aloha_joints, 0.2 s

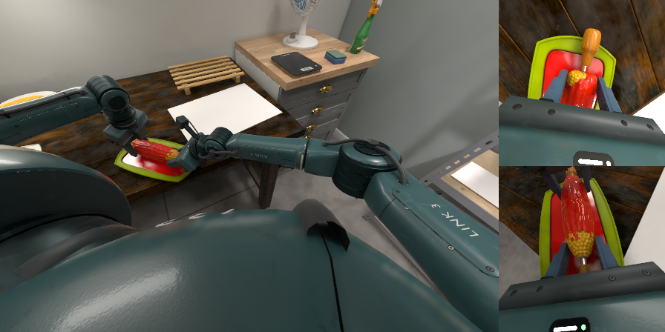R joints 72 -19 -100 67 -99 24 -6, 347 354 27, -1 82 -57, 100 2 0, 45. L joints -24 82 16 115 66 -90 -66, 346 494 33, 4 26 -96, 100 1 5, 50. Torso joints 322. Camera 99 23 440, 56 19 -80, 32 -95 0
[-0.410, 1.439, 0.283, 2.007, 1.148, -1.569, -1.149, 0.45, 1.259, -0.329, -1.752, 1.162, -1.720, 0.422, -0.111, 0.41, 0.322]

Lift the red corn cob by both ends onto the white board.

[-0.411, 1.439, 0.284, 2.007, 1.147, -1.569, -1.149, 0.36, 1.259, -0.330, -1.752, 1.163, -1.719, 0.422, -0.112, 0.34, 0.322]
